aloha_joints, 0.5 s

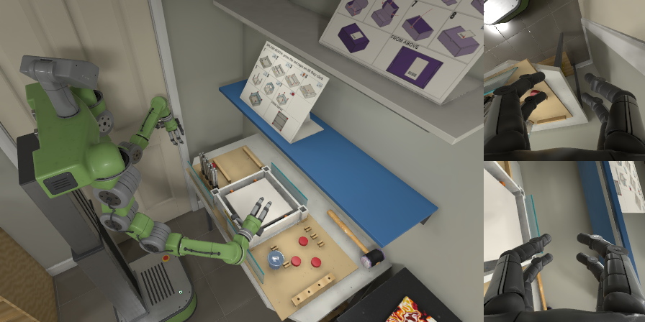R joints 40 -16 40 67 115 -82 -55, 579 -310 233, 87 48 4, 6 -18 98, 39, tips 18 -28 146, 18 27 146, -18 28 146, -18 -28 147. L joints 36 -12 54 75 67 -139 -92, 462 400 148, 24 -11 -96, 42 91 0, 60, tips 18 38 147, 18 -38 147, -18 -38 146, -18 38 147. Torso joints 766. Base. Camera 113 -908 1240, 36 61 -70, 86 -51 0
[0.623, -0.204, 0.938, 1.304, 1.176, -2.430, -1.604, 0.48, 0.018, 0.038, 0.147, 0.018, -0.038, 0.147, -0.018, -0.038, 0.146, -0.018, 0.038, 0.147, 0.701, -0.274, 0.706, 1.165, 2.012, -1.429, -0.962, 0.31, 0.018, -0.028, 0.146, 0.018, 0.027, 0.146, -0.018, 0.028, 0.146, -0.018, -0.028, 0.147, 0.766, 0.000, 0.000, 0.000]

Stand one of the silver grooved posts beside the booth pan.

[0.623, -0.205, 0.938, 1.305, 1.176, -2.430, -1.604, 0.48, 0.018, 0.038, 0.147, 0.018, -0.038, 0.147, -0.018, -0.039, 0.146, -0.018, 0.037, 0.147, 0.602, -0.073, 0.563, 1.076, 2.255, -1.846, -1.400, 0.31, 0.018, -0.028, 0.146, 0.018, 0.028, 0.146, -0.018, 0.028, 0.146, -0.018, -0.028, 0.146, 0.766, 0.000, 0.000, 0.000]
